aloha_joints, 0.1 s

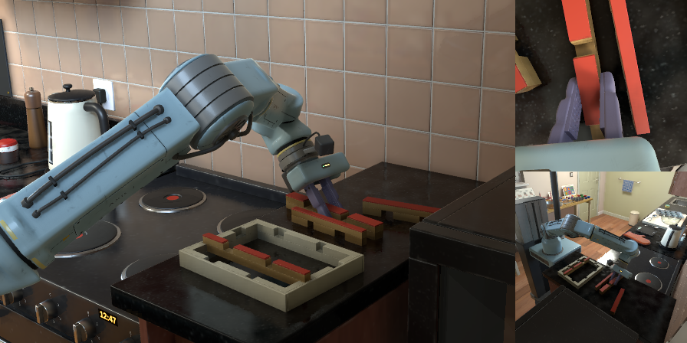R joints 23 60 52 72 -116 117 -87, 673 -94 1007, -8 -62 -78, -99 13 0, 19. Torso joints 549. Camera -260 -825 1471, 69 65 -31, 68 -74 -4
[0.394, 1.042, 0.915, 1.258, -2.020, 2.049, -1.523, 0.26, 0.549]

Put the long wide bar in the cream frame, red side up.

[0.395, 1.036, 0.914, 1.259, -2.017, 2.051, -1.527, 0.00, 0.549]
